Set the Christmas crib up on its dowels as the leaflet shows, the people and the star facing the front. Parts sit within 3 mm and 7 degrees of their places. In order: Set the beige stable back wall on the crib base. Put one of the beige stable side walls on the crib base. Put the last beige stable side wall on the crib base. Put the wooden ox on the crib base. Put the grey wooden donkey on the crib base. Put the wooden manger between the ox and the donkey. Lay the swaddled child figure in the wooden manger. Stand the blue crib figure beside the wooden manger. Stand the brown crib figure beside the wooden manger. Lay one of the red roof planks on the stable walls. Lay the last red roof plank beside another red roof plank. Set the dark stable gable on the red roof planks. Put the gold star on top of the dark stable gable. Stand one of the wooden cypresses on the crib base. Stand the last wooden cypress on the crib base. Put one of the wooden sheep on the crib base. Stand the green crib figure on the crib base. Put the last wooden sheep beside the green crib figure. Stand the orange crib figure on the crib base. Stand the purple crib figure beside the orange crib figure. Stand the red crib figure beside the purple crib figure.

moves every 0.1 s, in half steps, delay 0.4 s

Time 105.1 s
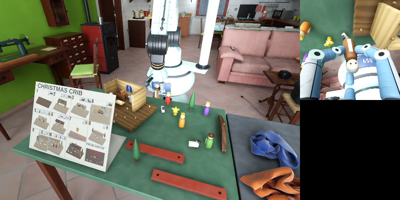C533 R506594420503596529455475586023t500481646i517510646m482509646e517466454

R401526521
R425540532499498502500
R455560543
R479576552
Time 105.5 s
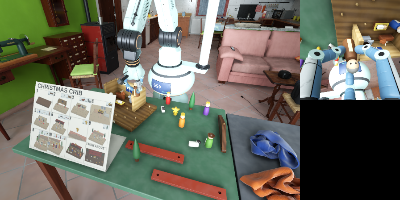C533 R479591417502596529454476585023t500481646i517510646m482509646e506468453

R497582546
R507574533
R507564521
R504548508m513496494
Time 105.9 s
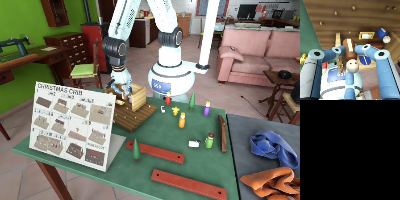C533 R465601425502596528453476585023t500481646i517510646m482509646e496473452

R502524501
R500508500
hold
hold
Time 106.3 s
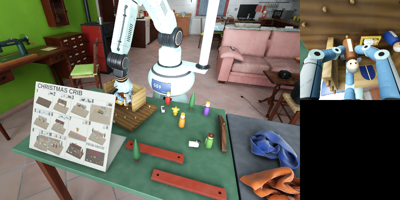C533 R466616431502596528453476585023t500481646i517510646m483509646e490479447

R501500498496502502500
R503502500495504503500
R502506501
R502508501499502502500
R500508500
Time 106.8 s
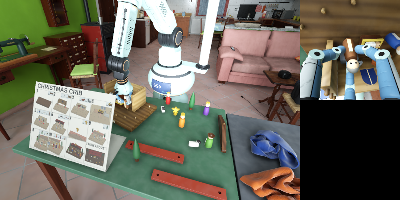C533 R466618431501596528453476585023t500481645i517510646m483510645e489481446

R500508500
R500508500
R500508500
R500508500
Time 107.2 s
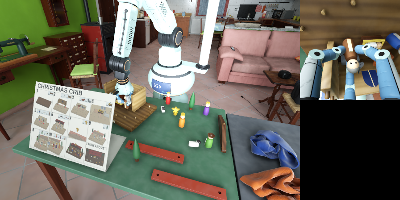C533 R466620431500597526456477587023t500481645i517510646m483510645e489481446

R500508500
hold
hold
hold
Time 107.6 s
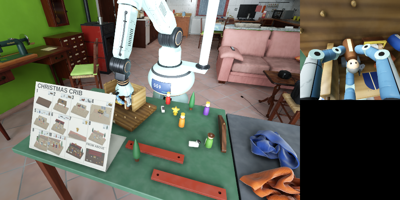C533 R466621431500597525456477587023t500481645i517510646m483510645e489482445

Rt500504498i493497497m506498497
Rt500499500i499500500m501500500
Rt500498500i502501500m498501500
Rt500496500i503502500m497502500
Rt500494500i505503500m495503500
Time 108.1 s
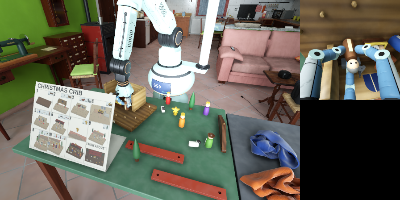C533 R466622431500597525456477587023t500481645i518510646m483510645e488483444

Rt500494501m495503501
hold
hold
Rt500499500
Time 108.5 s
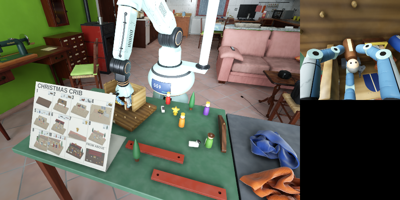C533 R466622431500597525456477587031t500477646i521512646m480512646e488483444

Rt500499500
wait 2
R500476500t500488500i510506500m490506500
R500450497500498500500t500485500i513508500m487508500
R499428494500488497500
R500414487501476493500t500494500
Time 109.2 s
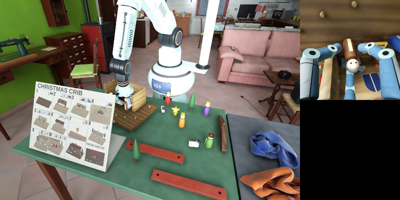C533 R466622431500597525456477587039t500472646i524513647m476514647e488483444

R502402463498452486500
R503400438497430482500
R507404418496412479500
R510410408496400476500
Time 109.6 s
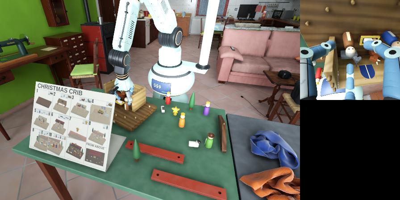C533 R466611430500597525450478584067t500458647i535521647m465521647e492477449

R513424408497398475500
R514430406496394473500
R517440408494394475500
R522448412495394478500
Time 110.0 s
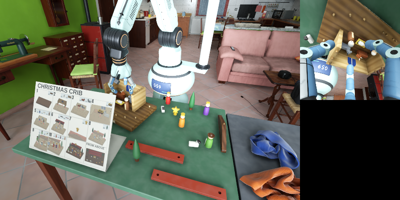C533 R467589416499597523411489545069t500457647i537521647m463522647e501469455

R528454414493394479500
R532460415493394479500
R538468420495394481500
R544476423494394482500
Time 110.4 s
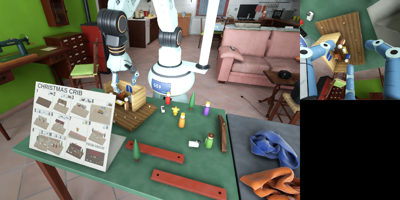C533 R471575397500598519405506469070t500457647i537521647m463522647e504469452

R553486424494394482500
R559496429494394485500
R564510436494394485500
R566522440493394487500
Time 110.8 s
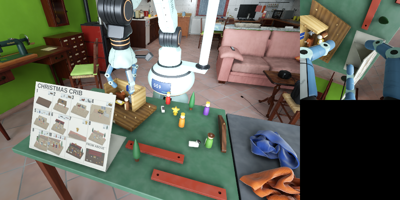C533 R479566379500599516458514410070t500457647i537521647m463522647e507473446

R568534441493392487500
R567542446494392488500
R561550449495394491500
R560558451493394489500
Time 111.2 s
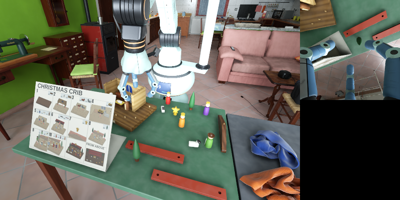C533 R492566364501599512535511407070t500457647i537521647m463522647e511478438

R557570451495392491500
R553576450493392492500
R550584450492394494500
R549592452492394494500
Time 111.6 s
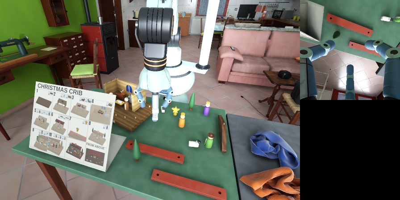C533 R506576352500600509592503462070t500457647i537521647m463522647e516486429

R546604452494394495500
R540612453494398498500
R533610459494414498500
R523598472494432498500
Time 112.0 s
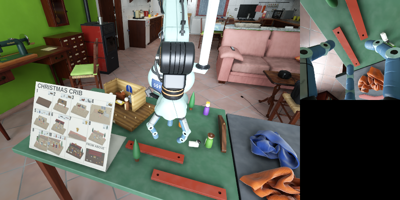C533 R517593341500600505592498540070t500457647i537521647m463522647e521498420

R513580484496454499500
R505558494497474500500
R501534498
R500512500
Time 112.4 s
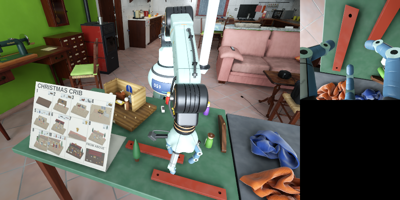C533 R526616332500600502545498589070t500457647i537521647m463522647e526517411

hold
hold
R498522499
R497542500
